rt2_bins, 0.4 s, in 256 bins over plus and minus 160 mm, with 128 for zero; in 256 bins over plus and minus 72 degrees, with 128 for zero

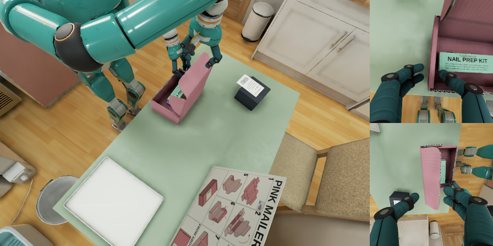R 535 -18 309, -4 14 -99, -100 -2 4, 48, tips 0 -33 145, 12 32 146, -12 32 146. L 427 102 62, 47 -3 -88, 4 -100 6, 29, tips 0 24 145, 12 -23 146, -12 -23 147. Base. Camera 684 -423 717, -15 41 -90, 84 53 10

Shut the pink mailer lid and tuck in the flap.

0 128 128 128 128 128 128 159 128 128 128 128 128 128 128 128 128 126 134 161 124 131 127 215 128 122 128 128 134 128 128 133 128 128 128 128
